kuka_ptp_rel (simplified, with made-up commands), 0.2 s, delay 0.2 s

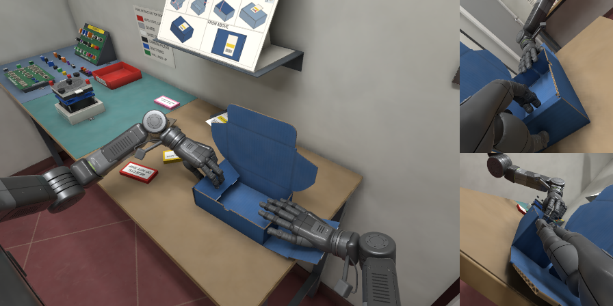R joints 58 37 -64 57 139 -71 -99, 526 -148 -5, 0 56 -83, -2 83 56, 30, tips 55 104 74, 27 144 97, 4 154 102, -17 144 98, -39 122 86. L joints 44 27 -25 83 87 -78 -65, 528 113 49, 14 -33 -93, -5 94 -34, 38, tips 15 -32 124, 23 -85 125, 6 -84 125, -10 -40 66, -21 -39 60. Torso joints 251. Base. Camera 121 -313 643, 59 49 -64, 62 -79 -3

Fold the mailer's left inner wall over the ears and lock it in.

R: GRIP(29.6)
R: SET_index({index_x 1.0, index_y 2.3, index_z -2.3})
L: GRIP(21.5)
L: SET_thumb({thumb_x 1.0, thumb_y -2.7, thumb_z -1.9})
L: SET_index({index_x 0.0, index_y 2.8, index_z 0.0})
L: SET_middle({middle_x -0.2, middle_y 3.5, middle_z 0.0})
L: SET_little({little_x -0.2, little_y 0.0, little_z -1.1})
